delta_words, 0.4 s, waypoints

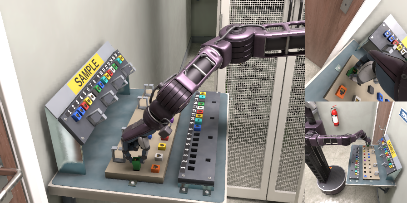R -67 545 711, 0 100 0, -98 0 20, 7, tips 12 25 105, 13 53 106, 6 37 57, -8 34 51, -18 33 47. Base. Camera 597, -2 47 88, 100 5 0

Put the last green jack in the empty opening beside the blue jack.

R right 44 up 24 away 36 tipaway 0 close 7t501511497i501488497m500500496r500501497l500501497 B500500499
